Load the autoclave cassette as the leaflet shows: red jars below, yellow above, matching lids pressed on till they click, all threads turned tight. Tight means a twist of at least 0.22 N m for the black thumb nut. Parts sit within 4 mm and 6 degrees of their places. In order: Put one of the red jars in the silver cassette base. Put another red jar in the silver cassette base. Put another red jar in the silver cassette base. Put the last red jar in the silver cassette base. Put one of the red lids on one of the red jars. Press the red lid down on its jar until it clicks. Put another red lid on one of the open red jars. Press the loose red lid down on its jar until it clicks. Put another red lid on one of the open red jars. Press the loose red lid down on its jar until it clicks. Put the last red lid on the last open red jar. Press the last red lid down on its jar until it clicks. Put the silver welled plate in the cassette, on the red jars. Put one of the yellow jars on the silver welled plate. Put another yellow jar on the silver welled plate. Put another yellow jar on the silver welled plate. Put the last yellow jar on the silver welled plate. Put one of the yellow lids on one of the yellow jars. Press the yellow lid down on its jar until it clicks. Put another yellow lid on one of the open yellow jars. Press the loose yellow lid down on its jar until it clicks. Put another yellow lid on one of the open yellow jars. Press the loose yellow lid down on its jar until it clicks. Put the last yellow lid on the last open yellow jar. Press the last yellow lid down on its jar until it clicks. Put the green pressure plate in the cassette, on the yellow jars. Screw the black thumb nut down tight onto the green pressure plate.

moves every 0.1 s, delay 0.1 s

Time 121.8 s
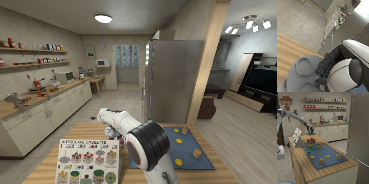C522 R447654417499599511517490598009t521550676i534580678m508581677r485561579l469559572e507562299

R501517499
R501521499
R502526499
R502527499
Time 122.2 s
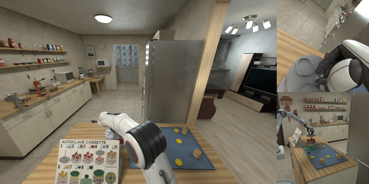C522 R447663417499599511517490598009t521550676i534580678m508581677r485561579l469559572e506564301

R501525498
R501524498
R501520499
R501516499
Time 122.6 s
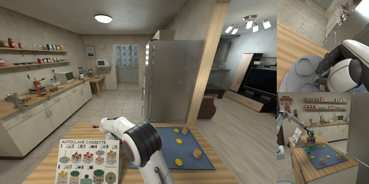C522 R447675417499599511517490598009t521550676i534580678m508581677r485561579l469559572e504567304

R501510499t501518494
R501506499t501514495i498492497m500494497
R501503499t500505499i499497499m500498499
R501500499t500499500i500501500m500501500
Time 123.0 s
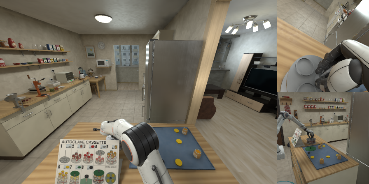C522 R447680417499599511518490598010t521549676i534580678m508581677r485561579l469559572e502569306

Rt500499500i500501500m500501500
Rt500498500i500502500m500502500
Rt500498500i500502500m500502500
Rt500495500i500507500m500505500r500499502l500499502
Rt501495500i499507499m500505500
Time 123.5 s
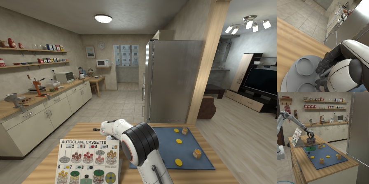C522 R447680417499599511518489598016t520547676i534583679m508585677r485561580l469559572e502569306

Rt501495500i499504499m501503500r500497508l501497507
R501495498t501495501i500501500r500498506l501499504
R501486498l502497505
R501472498r500500503l501498504
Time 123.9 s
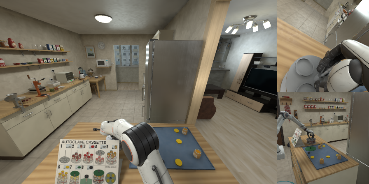C522 R447679417499599511518489598025t521542677i534589678m509588677r486558587l469557578e502569305

R501457499t500502500
R502447500t500497500i500506500m500507501r500500503l501500503
R503444501t500491500i500512500m500512501r500500503
R511452506499499500500t500485500i500516500m500516500r500500503l500501502
